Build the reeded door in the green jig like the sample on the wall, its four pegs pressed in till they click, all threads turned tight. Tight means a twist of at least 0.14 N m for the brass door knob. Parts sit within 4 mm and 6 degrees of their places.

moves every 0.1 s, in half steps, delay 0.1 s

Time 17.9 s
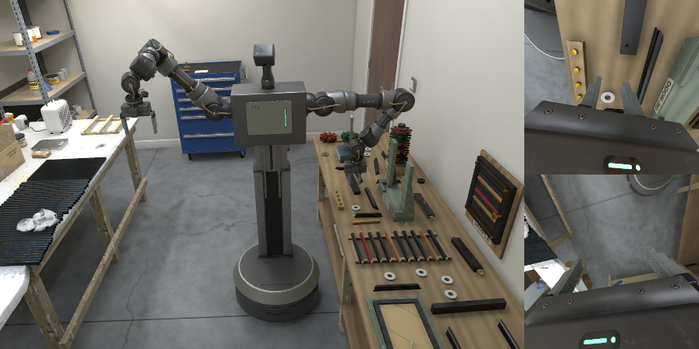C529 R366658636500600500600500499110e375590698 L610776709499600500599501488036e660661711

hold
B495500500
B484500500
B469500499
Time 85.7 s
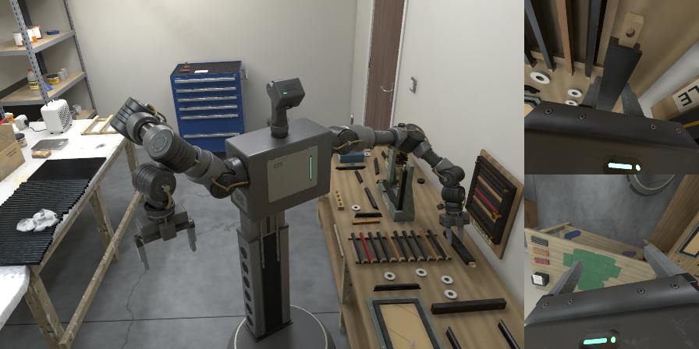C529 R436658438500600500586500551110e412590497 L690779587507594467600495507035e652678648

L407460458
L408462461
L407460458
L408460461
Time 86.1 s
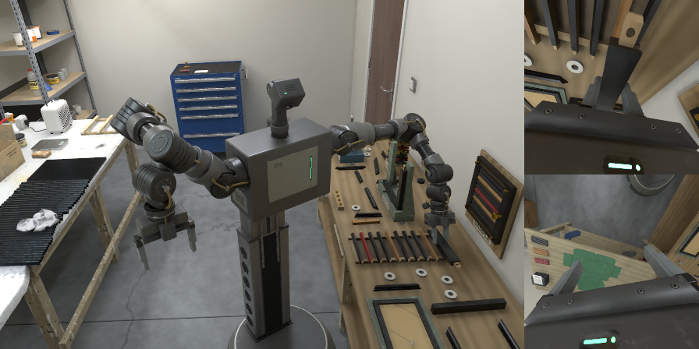C529 R437658438500600500586500551110e412590497 L670771578507594466600495507035e652670650

L412462461
L417466464
L434472470
L455480479
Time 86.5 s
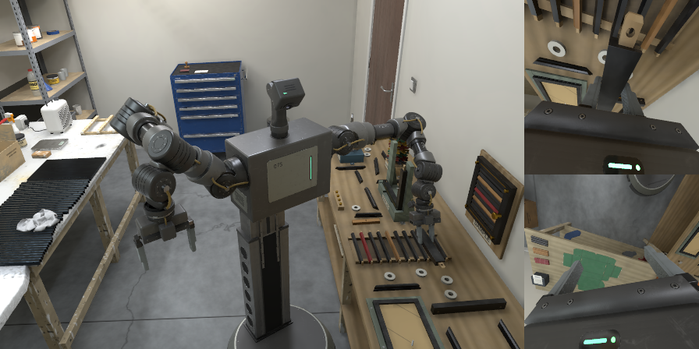C529 R436658438500600500586500551110e412590497 L652763570507594466600495507035e652671649

L479490489
hold
hold
hold
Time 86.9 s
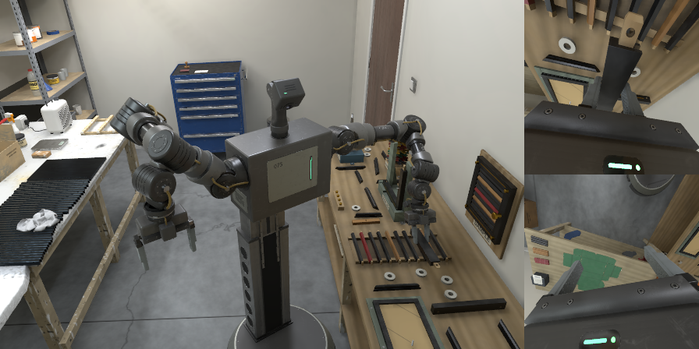C529 R437658438500600500586500551110e412590497 L650762569506594466600496507035e652673649

B495500504
B485500512
B474500521
L495496509 B464499529
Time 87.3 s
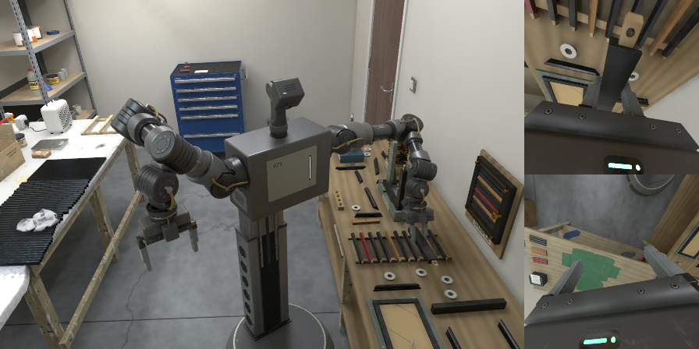C529 R438658438500600500585500553110e412590498 L648763575507594467600496509035e650673653

R496494512 B456498537
B449498542
L499498502 B442498544
B437497548
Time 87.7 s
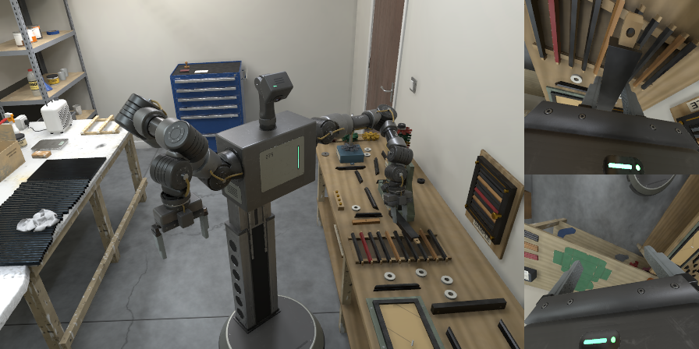C529 R445658452500600500577500564110e412590506 L635763615511594468597496522035e625672694

B435497553
R495498504 B435497552
L499498502 B434497551
B436497551
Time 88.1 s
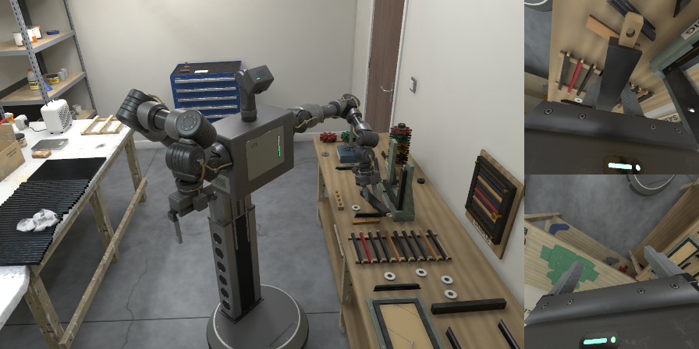C529 R450657467500600500567500574110e410590514 L615762655516594469593496536035e599672726

B441497547
B447498542
B452498537
B461498531
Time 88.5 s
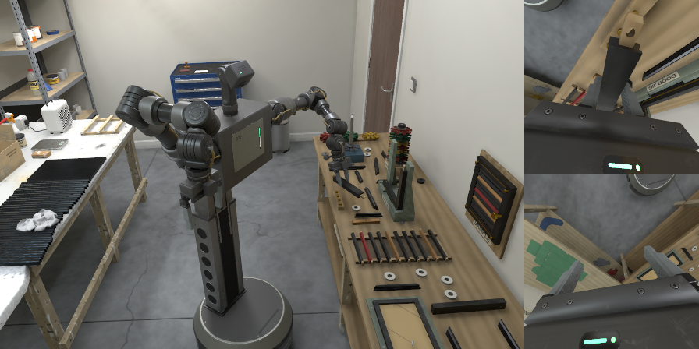C529 R453657483500600500555500584110e406590524 L587762694521594472587496550035e555672766

R502502496 L502500496 B471499523
B481499513
R503504495 L504502493 B491499505
R504504493
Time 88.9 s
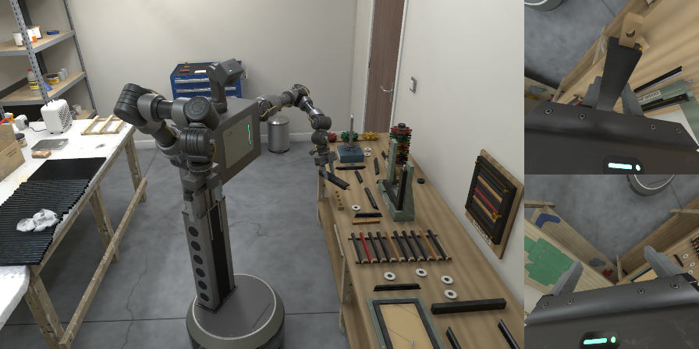C529 R453657488500600500550500586110e404590527 L576762706522594473584496554035e542672776

L505500496
hold
hold
hold
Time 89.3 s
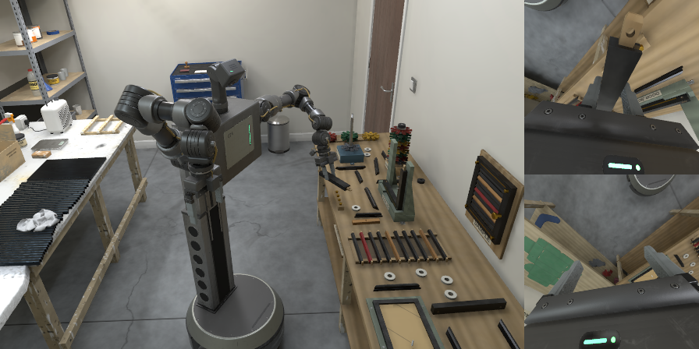C529 R454658487500600500551500586110e404590527 L577762704522594474584496554035e541672776

hold
hold
hold
L508494502503506495500 B500500500
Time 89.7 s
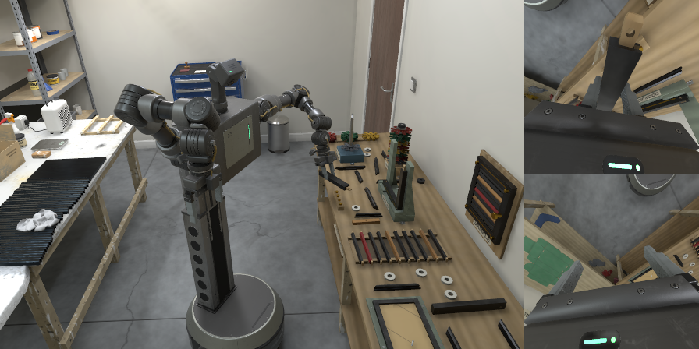C529 R454658487500600500550500586110e404590527 L577762705522594474584496554035e541672776

L518488505505514487500
L526484507507520481500
L530482507511524479500
L534480509512526477500
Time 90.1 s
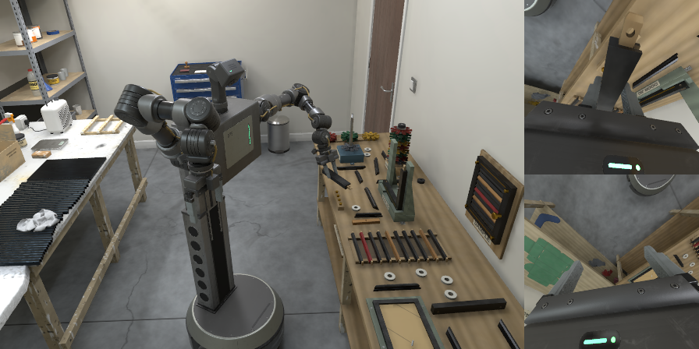C529 R454658488500600500550500586110e404590527 L582759706530592475590482541035e541670776

L535478507512526477500
L534478509514526478500
L534478509514526478500
L534480509516526479500
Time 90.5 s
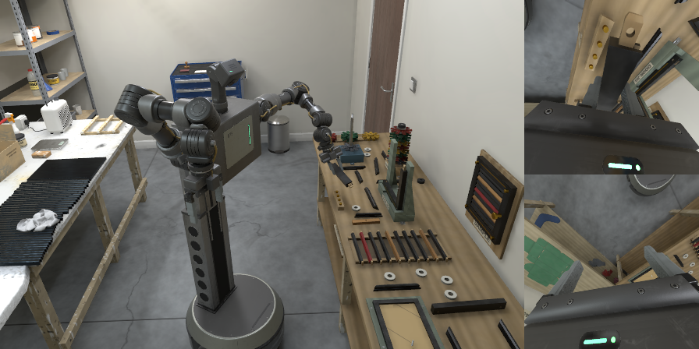C529 R454658487500600500550500586110e404590527 L590755708540589477591464519035e541667777

L536480510517524477500
L537480508517524477500
L536480510518524478500
L536480510520524479500
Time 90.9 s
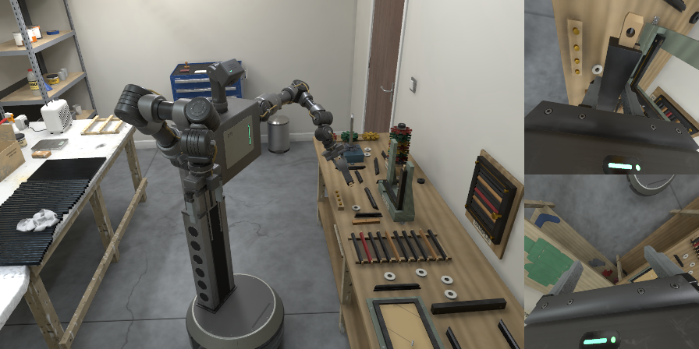C529 R454658487500600500550500586110e404590527 L597751710549585480586450499035e540666777

L534480509520524479500
L534480509520522479500
L536482510520522479500
L537482508522522480500
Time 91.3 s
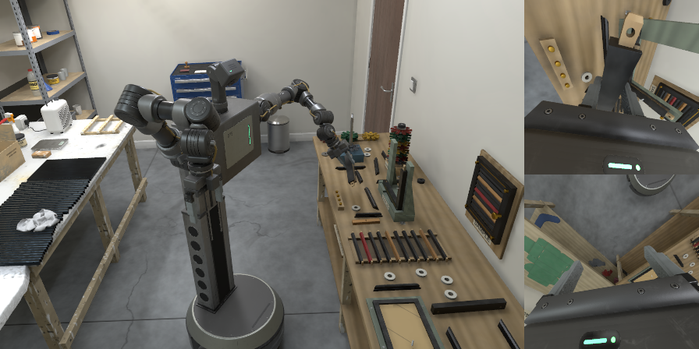C529 R454658487500600500550500586110e404590527 L606747712560578483573438473035e540665777

L534482509524520481500
L535482507524520481500
L537482508524520481500
L536484510525520479500
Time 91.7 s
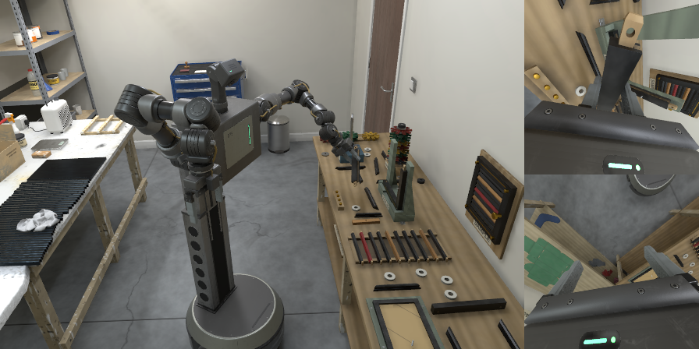C529 R454658487500600500550500586110e404590527 L614743714569572487558435450035e541666777

L536484510526520480500
L536486510527518483500
L538486509527516483500
L537486508528516481500
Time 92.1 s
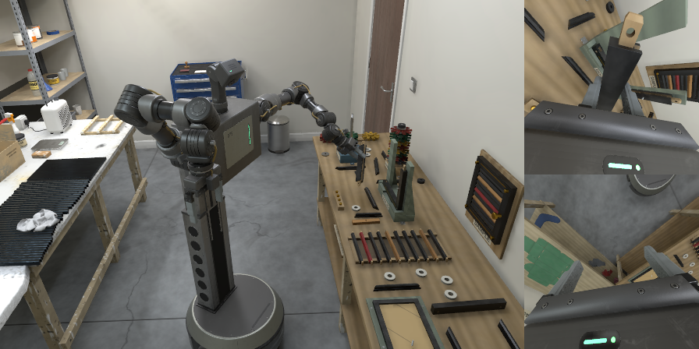C529 R454658487500600500550500586110e404590527 L622740716576564490541441431035e541669777

L536486510528516481500
L535488507527516483500
L537490508529516484500
L537490508532514483500
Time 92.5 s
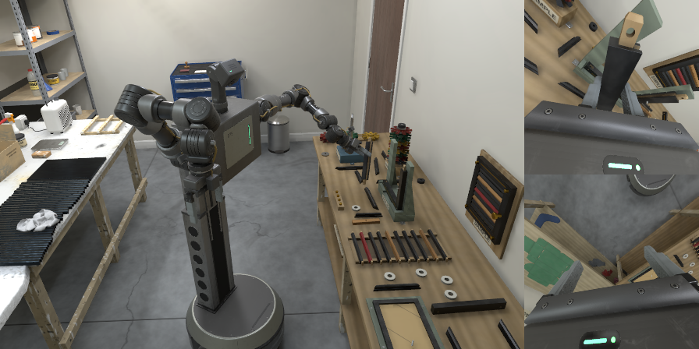C529 R454658487500600500550500586110e404590527 L630737718583555494524453415035e541673776

L538490509532514483500
L538492509531512484500
L537492508531512484500
L537492508533510484500
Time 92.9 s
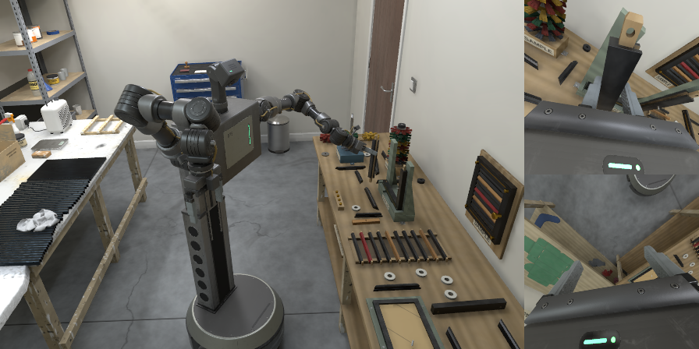C529 R454658487500600500550500586110e404590527 L638736719588547497512471405035e541678775

L537494508533510484500
L537498506530508486500
L539502507527506487500
L541508503520506492500
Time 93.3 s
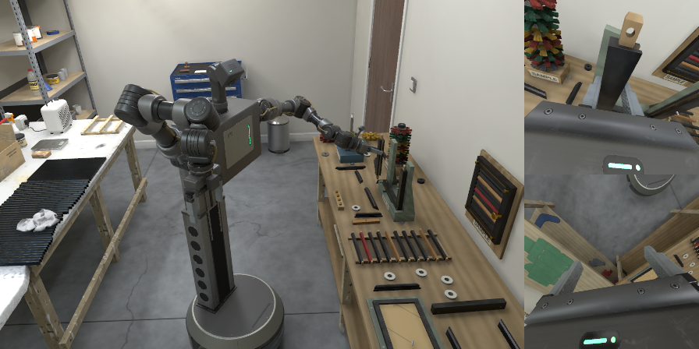C529 R454658487500600500550500586110e404590527 L647735721593536501503495400035e543689770

L538514502509504496500
L522510500
hold
hold
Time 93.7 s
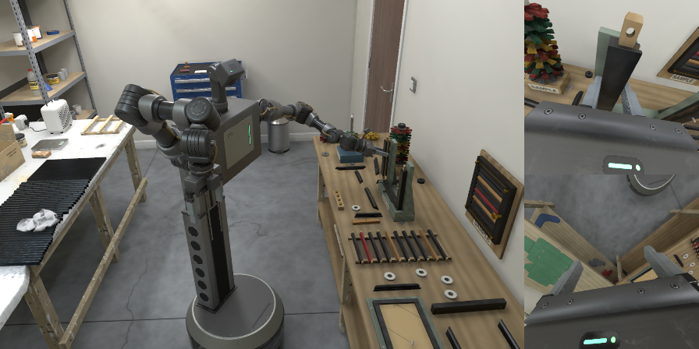C529 R454658487500600500550500586110e404590527 L653738722594534501501499400035e544693767

hold
hold
L500500500502500501500
hold
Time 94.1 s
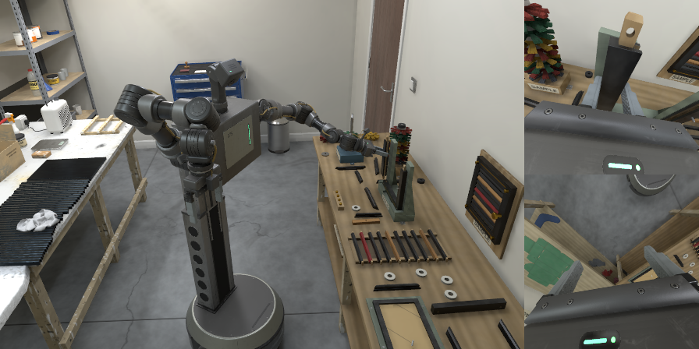C529 R454658487500600500550500586110e404590527 L652738722594534501501499400035e544693767

hold
L511506501
L520514501
L520518501
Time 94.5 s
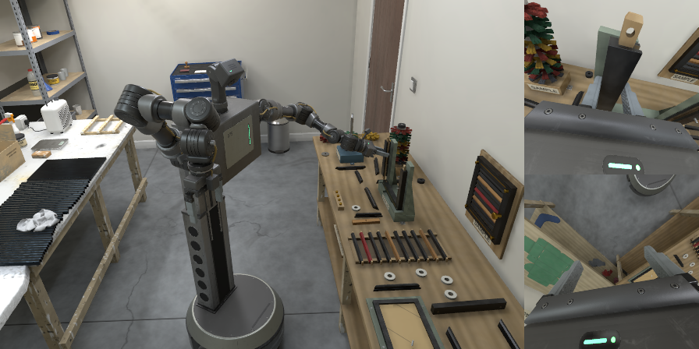C529 R453658487500600500550500586110e404590527 L655739722594534501501500400035e545695766

L513516500
L504514500
L500514500
L498522499
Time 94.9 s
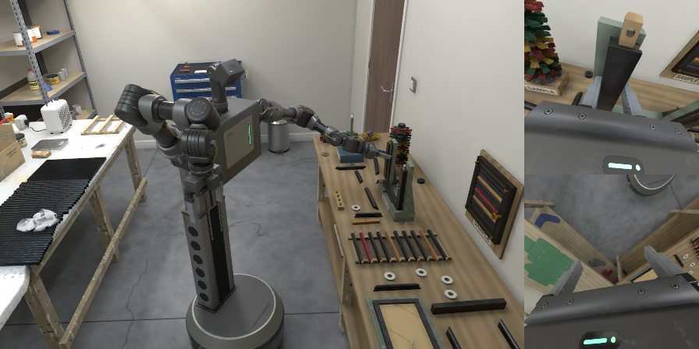C529 R453658487500600500550500586110e404590527 L657742722594534501501500400036e546698764

L498530499502500501500
L500540500
L502550501
L502552501
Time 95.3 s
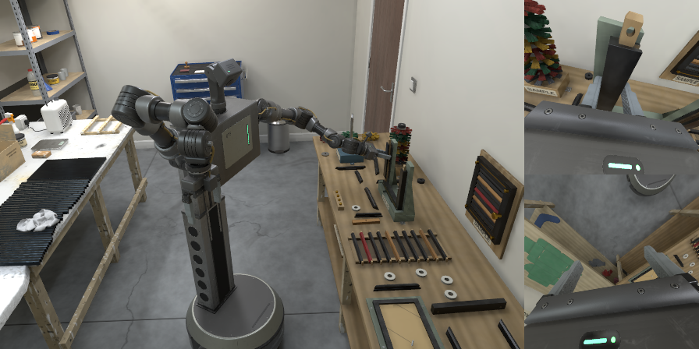C529 R452658487501600500550499586110e404590527 L656742722595530502502500400036e546700763

hold
hold
L502538501500502513500
L500532500500502518500
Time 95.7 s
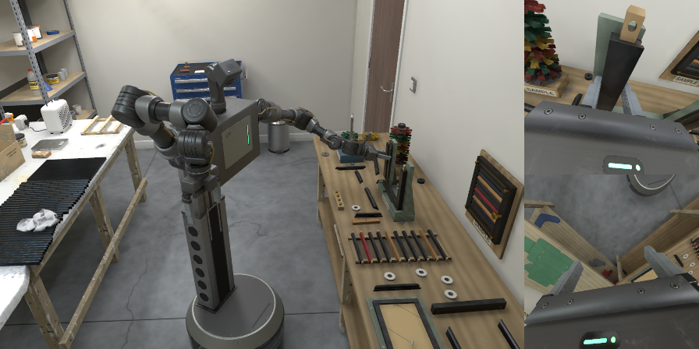C529 R452658487501600500550500586110e404590527 L656743722595531501501500400036e546700763

L499526497500500518500
L498522495
L497520496
L497520496500502509500
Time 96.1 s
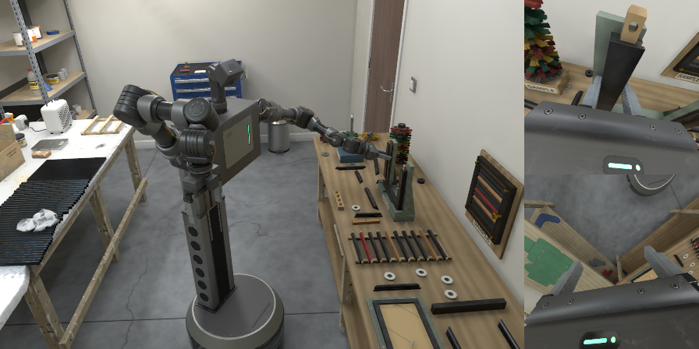C529 R453658487500600500550500586110e404590527 L657743721594535502502501400036e546699763

hold
hold
hold
L496510498497500505500
L496500498496500503500
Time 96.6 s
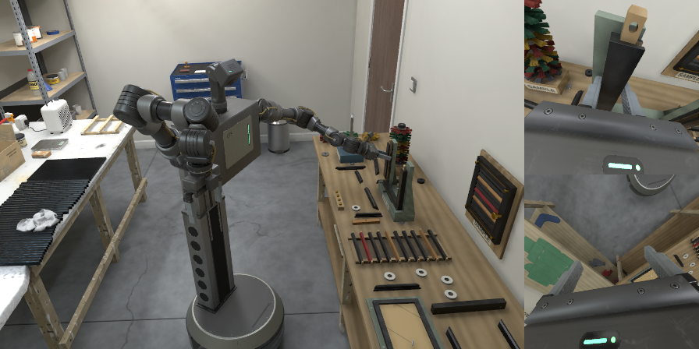C529 R453658487500600500550500586110e404590527 L656743721593536502502501400036e546698763

L499492497497500501500
L499486497498500499500
L499486497
hold
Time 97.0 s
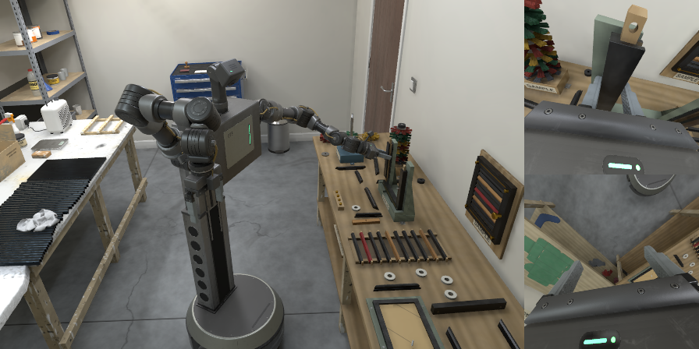C529 R454658488500600500550500586110e404590527 L656741721593536501502500400036e546697764

hold
hold
hold
hold
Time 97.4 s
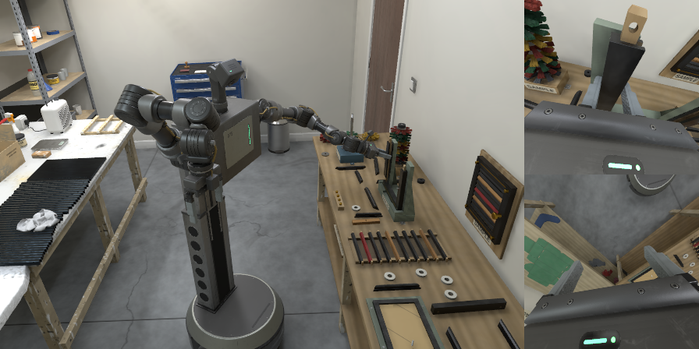C529 R454658487500600500550500586110e404590527 L656741721593536501502500400036e546697764

L503508499
L504516500499500502500
L504518500
L502516501
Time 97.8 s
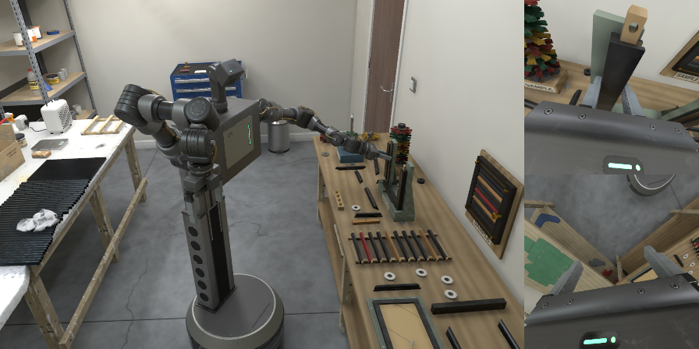C529 R454658487500600500550500586110e404590527 L657743721593537501502499400036e546698763

L500520500
L501522498
L500522500
L498520499
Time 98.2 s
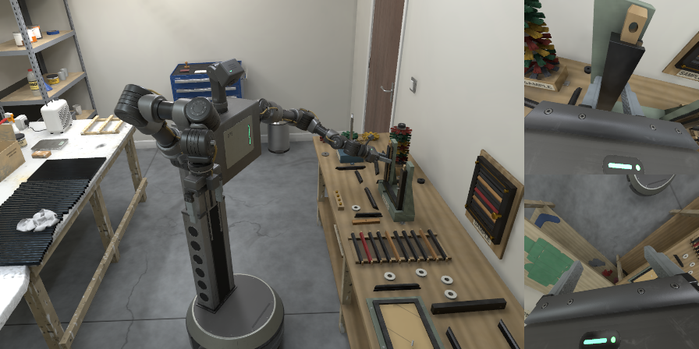C529 R454658488500600500550500586110e404590527 L657748721593537501502499400036e546701761

L498512499
hold
hold
L501504498
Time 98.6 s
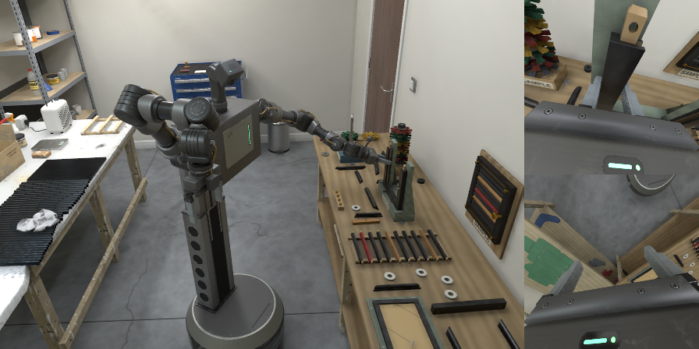C529 R453658487500600500550500586110e404590527 L657749721593536501502500400036e546702761

hold
hold
L501504498499500502513
hold
hold
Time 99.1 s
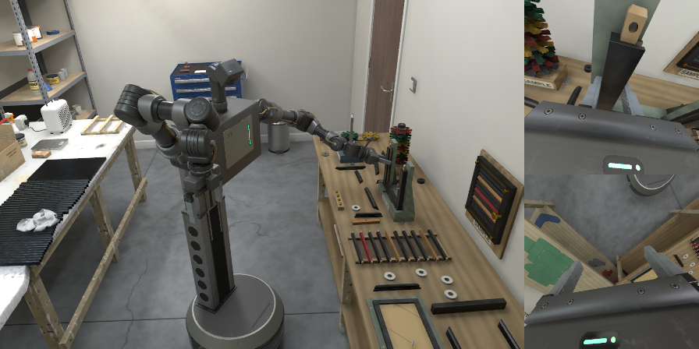C529 R453658487500600500550500586110e404590527 L657749721593537502502500400038e546702761

hold
L496498500
L477494501
L457490500
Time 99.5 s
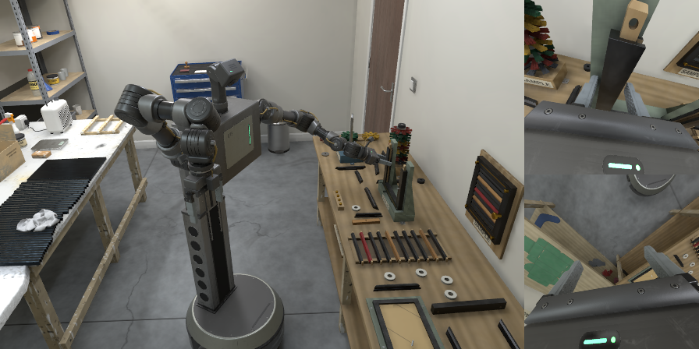C529 R454658487500600500550500586110e404590527 L656750721593537501502499400049e546701762

L444490500501500498500
L438490497
L433492481
L429496463
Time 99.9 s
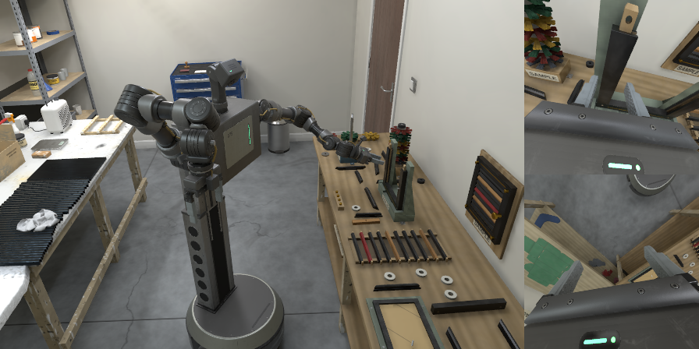C529 R454658488500600500550500586110e404590527 L644747720593536501502500400049e541697768

L422500450
L419500444
L413500441
L416500445
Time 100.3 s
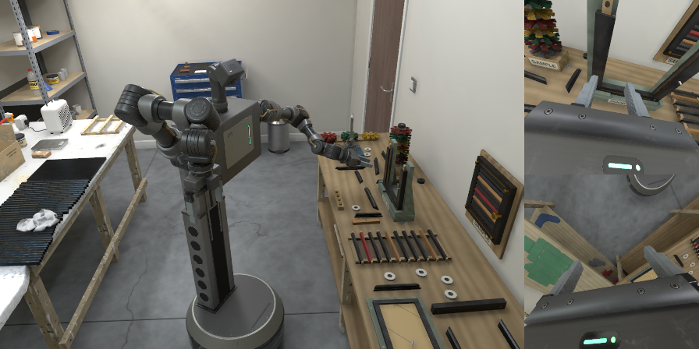C529 R454658487500600500550500586110e404590527 L628747710593537501502499400049e539700768

L418502446
L424502447e459610440
L440502460e448600444
L459500474e449578455
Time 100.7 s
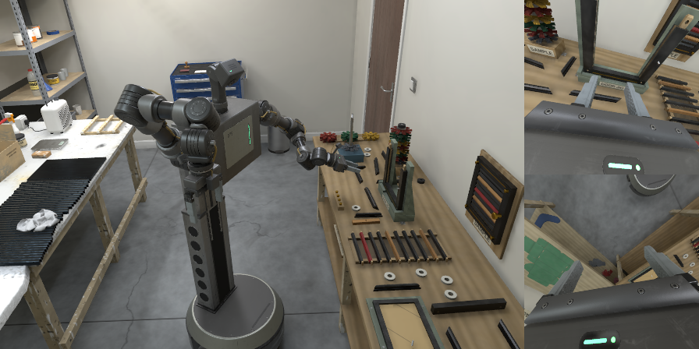C529 R454658487500600500550500586110e404590527 L608747697593537501501499400049e530724756

L480500487e468544474
hold
hold
hold
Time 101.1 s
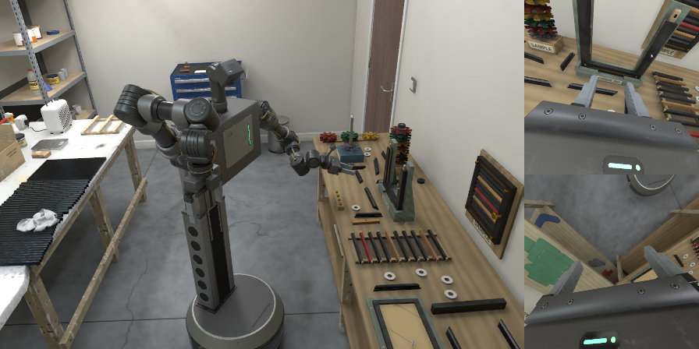C529 R453658487500600500550500586110e404590527 L604747695593536501502500400049e526729753

hold
hold
L498498499
hold
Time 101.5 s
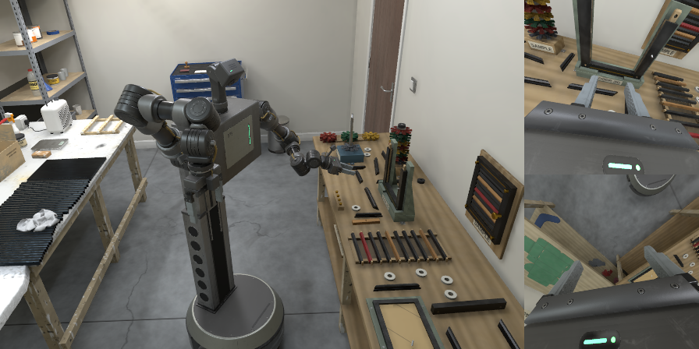C529 R454658487500600500550500586110e404590527 L605747695593536501502500400049e526729753

L501500498
hold
hold
hold
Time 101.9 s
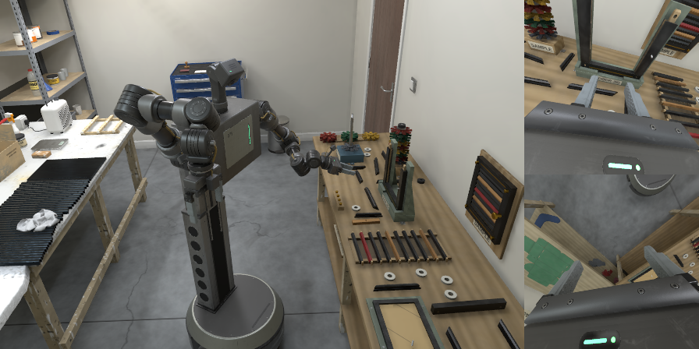C529 R454658487500600500550500586110e404590527 L605747695593536502502500400049e526730752

B503500496
B511500486
B522499472
L505502494 B534499458
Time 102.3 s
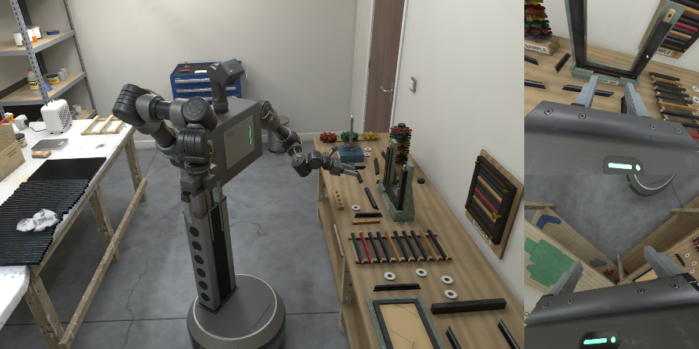C529 R449657486501600500554500584110e403590526 L610747686593536497497499400049e535729746

R506506489 B543498447
B550497438
R500502496 L503500495 B555497432
R496500500 B557497431
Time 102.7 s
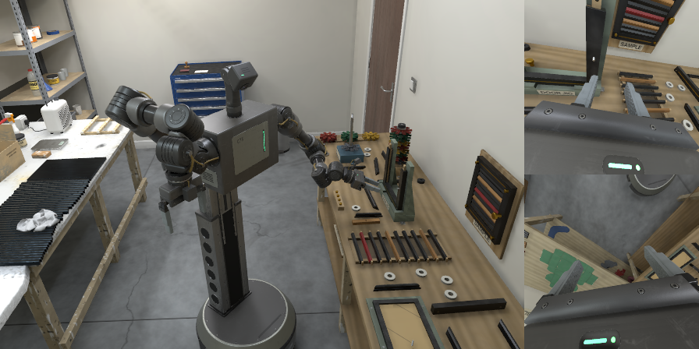C529 R437658473500600500569500573110e398590523 L632747640591536480479500402049e568730714

B557496429
L498500499 B554496431
B549497441
B540498452
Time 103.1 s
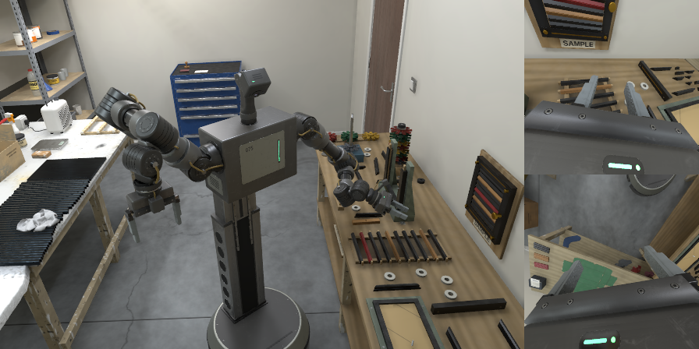C529 R420658463500600500582500557110e391590520 L644748586585536462459500409049e597730672

L497496505 B530499463
L497496510 B519499476
R500494509 B508499490
L498498508
